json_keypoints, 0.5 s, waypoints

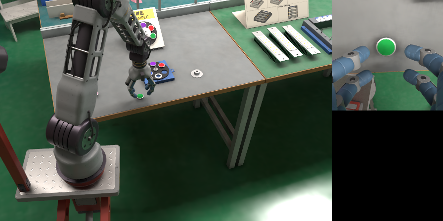R 684 -220 54, 0 0 -100, 22 -97 0, 44, tips 18 -30 146, 18 30 147, -18 30 146, -18 -30 146. Base. Camera -435 -231 1084, 69 -6 -72, -8 -100 1
{"arm": {"points": [684.1, -220.2, 174.0, 677.2, -188.8, 54.0, 691.7, -251.2, 54.0], "thumb": [18.4, -30.2, 146.3], "index": [18.4, 29.9, 146.6], "middle": [-18.4, 29.6, 146.2], "ring": [-18.4, -29.8, 146.4]}, "base": [0.0, 0.0, 0.000]}

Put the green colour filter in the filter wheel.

{"arm": {"points": [678.1, -218.8, 167.5, 670.7, -187.6, 47.5, 686.1, -249.8, 47.5], "index": [18.4, 30.3, 146.5], "middle": [-18.4, 29.8, 146.1], "ring": [-18.4, -29.9, 146.3]}, "base": [-0.2, 0.0, 0.000]}
